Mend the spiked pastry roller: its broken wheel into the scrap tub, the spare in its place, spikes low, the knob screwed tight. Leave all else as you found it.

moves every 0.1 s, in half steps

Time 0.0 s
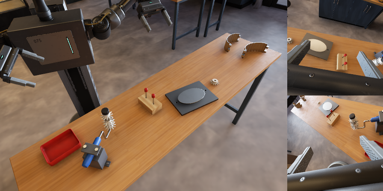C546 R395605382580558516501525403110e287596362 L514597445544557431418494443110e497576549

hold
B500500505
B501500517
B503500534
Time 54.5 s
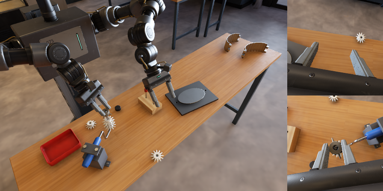C546 R453648367550583475455500410029e370571354 L516647373535579450418501443075e505578469

R472434490499508498500 L469514385498514501500
R447460480500516500500 L470518384500516500500
R420498468501518502500 L471526385500516500500
R407526462500518500500e439500475 L471540388500518500500
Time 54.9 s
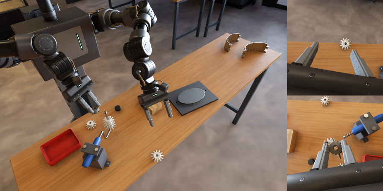C546 R442642363548583470447500415029e361565353 L511652351529580447412500452075e494585450

R399540458500518500500 L475560402500518500500
R400542459500518500500 L479578416500518500500
R399542461501518502500 L484596439498518501500
R400542462501518502500 L489602457497518499500
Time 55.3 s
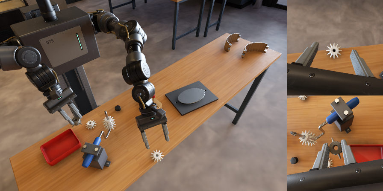C546 R422650354544583465437501422029e348569347 L506668335522580444407500463075e482599436

R400542462499518503500e433522477 L496586479499514498500
R402544463498518501500e435526480 L499564491
R412556466500520500500e447534480 L502532499500504500500
R428566473500520500500 L498512501
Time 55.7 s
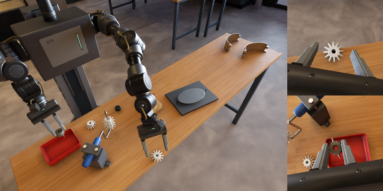C546 R403660347539583460428501431029e334575342 L506679333519580443405500469075e480609433

R455566481500516500500
R480552491498510501500
R494530499 L503500501
R498512501500502500500
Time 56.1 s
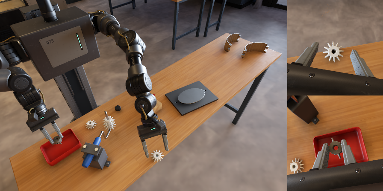C546 R399669345536582457423500436029e335582340 L506679333519580443405500469075e480609433

hold
hold
hold
hold
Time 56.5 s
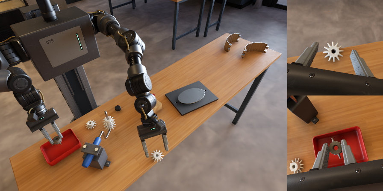C546 R399669345536583457423500436029e335582339 L506679333519580443405500469075e480609433

R501498502
R501498502 L503500501
R501498502
L500502500
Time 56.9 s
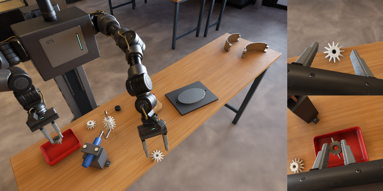C546 R399669345536583457423500436029e335582339 L506679333519580443405500469075e480610433

hold
L500500500
hold
R500514500 L502502499500500500497
R500542500 L500506496
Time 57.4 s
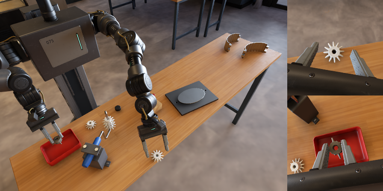C546 R399670345536583457423500436029e335583339 L506679333519580443405500469075e480610433

R500564500 L498516494
R500572500 L500524496
R500558500 L502528499
R498536501 L501526502
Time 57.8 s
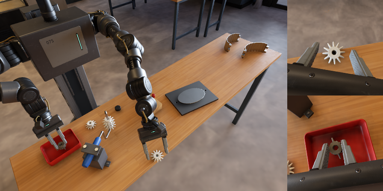C546 R399682345536583457423500436029e339593336 L506683332519580443405500469072e478613432

L501522502
R500502500 L500516500
L497510499
hold
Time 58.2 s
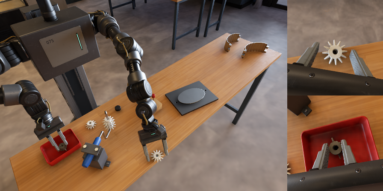C546 R399684345536583457423500436029e339595336 L506687332519580443405500469072e477616431

L501500502
hold
hold
hold
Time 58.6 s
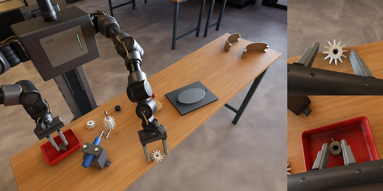C546 R399684345536583457423500436029e339595336 L506687333519580443405500469072e478616431

hold
R498500501 L499500498
hold
L497500499
hold
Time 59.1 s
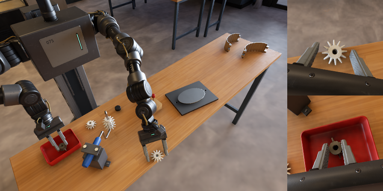C546 R399684345536583457423500436029e339595336 L506687332519580443405500469072e477616431

hold
hold
R500500500501500502518 L501498502498500501477
hold
hold
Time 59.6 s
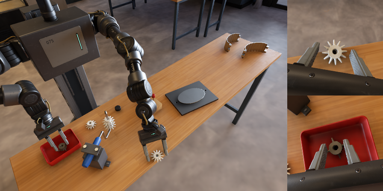C546 R399684345536583457423500436046e339595336 L506687332518580442405499469064e478616432

hold
hold
hold
L500500500500500500494
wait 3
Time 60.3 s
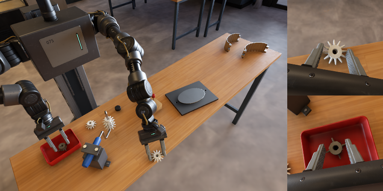C546 R399684345536583457423500436047e338595336 L506687332518580442405499469053e478616432

L500486500
L500462500
L501428502
L499402503
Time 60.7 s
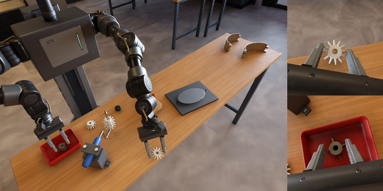C546 R399684345536583457423500436047e338595336 L506678332519579442405500469053e479611432

L498382504498498501500
L492378505497496502500
R500486500 L487380509493492507500
R500462500e499462510 L477382512486488511500
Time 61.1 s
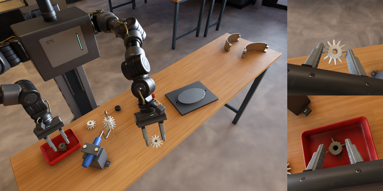C546 R399683345536583457423500436047e338595336 L504654333519578440406496465053e482596436

R501430502e492434517 L470396517480484517500e539432549
R499404503e481416526 L464416521476482522500
R499388503 L460442523476482525500
R500382500 L457460523475482528500
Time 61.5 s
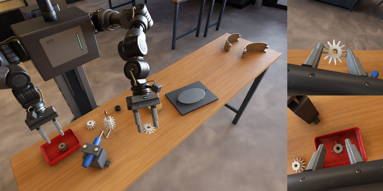C546 R399664346536583457423500436047e334580340 L497639337516570430413476456053e490586446

R502384499e457420537 L458472520476484530500
R502384499e458408549 L458476520476484530500
R506386501496498498500e456416550 L459476521477484531500
R514388503492492491500e453440542 L460476523477486531500
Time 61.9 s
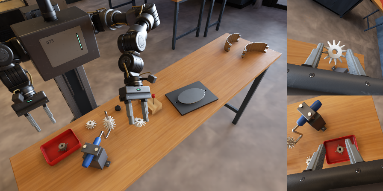C546 R400641346537582456424500435047e325563349 L489634341511561421426452453053e499587454

R524406504489486483500e453474523 L460474523478488533500
R534434502488480477500e457502504 L458476520479490535500
R538462504487476473500e460524490 L459478517481490536500
R541472505488474470500e459546477 L460478519481490536500
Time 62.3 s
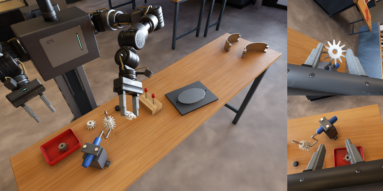C546 R406629346556571457434506425047e317561351 L481629346504550414444430456053e505592461

R539474508489476469500e454558470 L461478520482492535500
R539472508492474469500 L459476521482494535500
R537472510494474468500 L459476521483496537500
R537472510498474468500 L462476522484496539500
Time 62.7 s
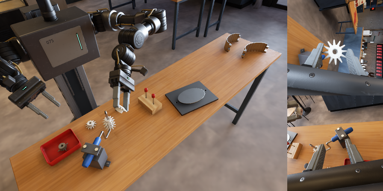C546 R414623348576555465450514414047e308573346 L473624350497540408465414464053e510597465

R535474511500474467500 L461476520485496540500
R535472511501474468500 L461478520487498539500
R534472512502474470500 L461478520486500537500
R534472512504472469500 L462478522487500539500
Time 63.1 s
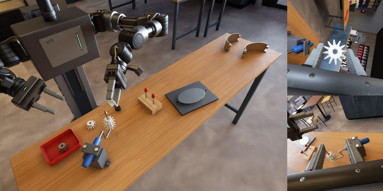C546 R421618350590538480470523408047e300588342 L465620354489529405490405472053e513604469

R532474513507472470500 L465476523488500541500e510530512
R530472514509472470500 L462476522490502540500e509526513
R530472514509472470500 L461476520490504540500e508528512
R529472512510472472500 L462478522490504540500
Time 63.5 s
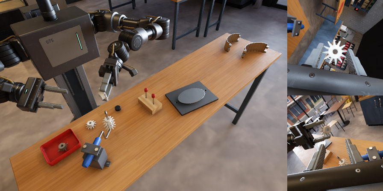C546 R427612353598520499493532406047e297598341 L457615358481518403517404479053e514609471

R528476513513472472500 L465480523493506540500
R528474513514470474500 L464478521493506540500
R528474513514470474500 L464476521494508539500
R525474513515470476500 L464478521494508539500
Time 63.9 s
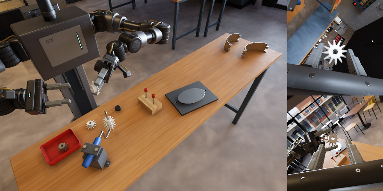C546 R432607355598502520518540410047e300605339 L450611362474508404542411481053e515616472

R523476514516472478500 L470480519496508534500
R522476512516472478500 L476486515496506527500
R521478510516476480500 L485490510498504516500
R516484506513480487500 L493496504500502507500
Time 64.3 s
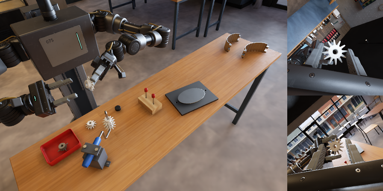C546 R437603357592486536539546420047e307611336 L446608365470501405555418482053e515622473

R509490506509488492500 L498498501499502503500
L498500501
hold
hold
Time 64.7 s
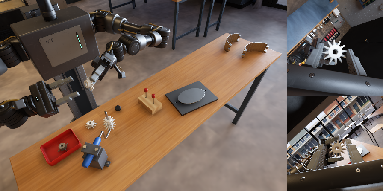C546 R437602358590483539543547423047e310612336 L446608365469501405555419481053e515622473

R515506512
R531512525e533498493
R538516533
R537516531
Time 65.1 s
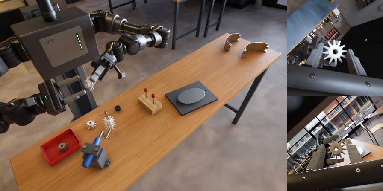C546 R443605362590483539543547423047e315612335 L446608365469501405555419481053e515622473

R523510521
R513506513
hold
hold
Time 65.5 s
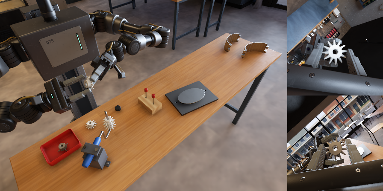C546 R445606365590483539543547423047e319613334 L446608365469501405555419481053e515622473

hold
R500500500500500500474
hold
hold
hold
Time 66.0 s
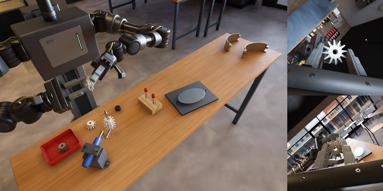C546 R445606365590483539543547423028e319613334 L446608365469501405555419481053e515622473

hold
hold
L500498500500500500522
R500500500500500500490
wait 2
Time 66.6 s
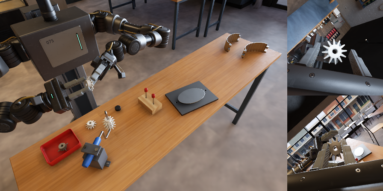C546 R445606364590483539543547423028e319613334 L446608365469501405555419481074e515622473

hold
hold
L504500514
L510500538
R492496495 L517500556
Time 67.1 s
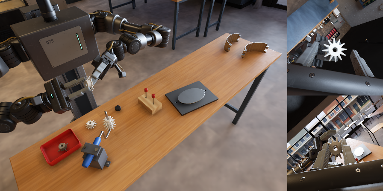C546 R445606364590482539543547423028e319613334 L447608368469501405555419481075e516622475

R479488485 L520500561e522490557
R486488478497502502500 L521502548501498494500
R513498475493508507500 L521504529501494487500
R549508473487514513500 L528510518502490477500
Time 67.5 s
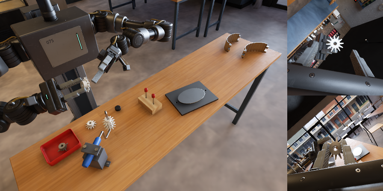C546 R444604361591485538541546421028e316612335 L451608377471502404553417482075e520620485

R578514466482520521500 L541514516504486469500
R589516464478524526500e568444499 L549518521507486462500
R587516465477526527500e573438503 L549516525508486461500
R574516471480524527500e569436508 L547516525508486461500
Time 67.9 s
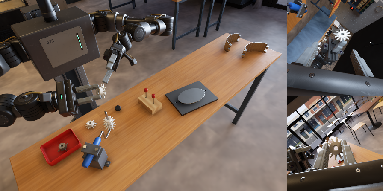C546 R460607354597503525522540411028e329603334 L459612381481511402534408483075e521613490

R563518476481524529500 L547516522510486460500
R550520485482524531500 L550520523513486461500
R536518493482524531500 L551518524514488463500
R519518504483522532500 L552520526516488461500
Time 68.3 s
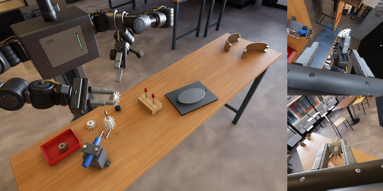C546 R470611351597525509501530405028e340590337 L469615386495522403510403477075e522604495

R503518515484522534500 L549518525517490463500
R486518526487520535500 L549518525518490462500
R469520534489520535500 L551518527519492464500
R454518544490520537500e523412547 L553520528519492464500
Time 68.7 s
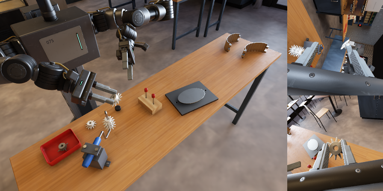C546 R468615355588546492482519404028e347576343 L479619391508533406487407466075e521597498

R439520553493518538500e520408554 L554520529522494464500e491458513
R433530555494518539500e526418555 L554520529525494465500
R439550546497518540500e536440548 L553518530526496467500
R454576532500518540500e555466541 L553520528527496468500
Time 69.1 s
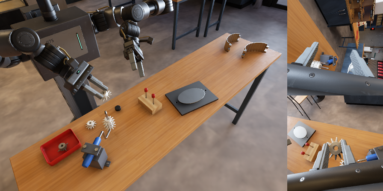C546 R456621365573566479466508406028e352561353 L490623397520544413468419451075e520589501

R475600513503516538500e570492531 L556522528528498470500
R489600502504514533500 L559522529531500471500
R494582499505510526500 L558522532531500471500
R494550502504506517500 L557520533532502472500
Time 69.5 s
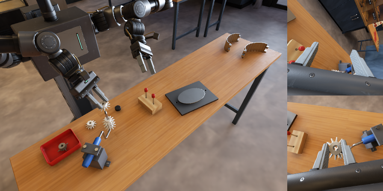C546 R453639366554581475456501410028e364562357 L501627403531556423453438437075e519586503

R497522502 L555520534533502474500e492472510
L556520535535504477500e490466514
L556520535534506478500e485458514
L559522536536508482500e489468512
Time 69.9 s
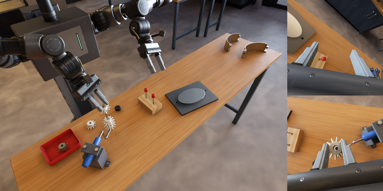C546 R453642367551582475455500411028e366563358 L512631410539566436443463427075e517580505

L560524538537508483500e488468510
L560524538538510485500e489474505
L559522536537512488500e492482503
L547524529534512490500e496492493
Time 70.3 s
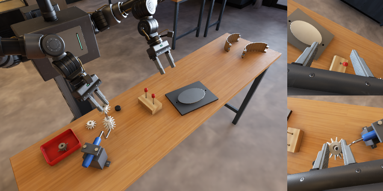C546 R453642367551582475455500410028e366563358 L524636417542577451435488425075e515575507

L527528520526508493500e496494486
L510524508517506496500e495492484
hold
hold
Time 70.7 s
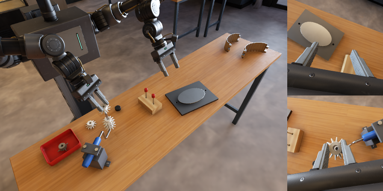C546 R453642366551582475455500410028e366563358 L528640419542581460431500428075e515574505

hold
hold
R501508502
R503516501498500501500
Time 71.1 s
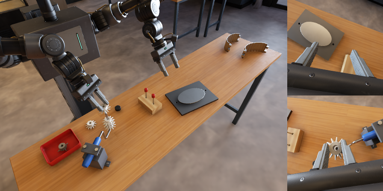C546 R453642367551582475455500410028e367563358 L528640420542581460431500427075e515574504

R503524501
R501526502
R499528503
R498528501
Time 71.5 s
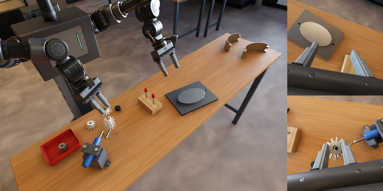C546 R453647367550582474455499410028e369566357 L528640420542581460431500427075e515574504

R500532500
R500538500
R500540500
R500540500
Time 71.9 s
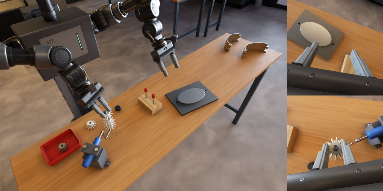C546 R453654367550582474455499410028e371570355 L528640419542581460431500427075e515574504

R500530500
R500518500
hold
R498502501
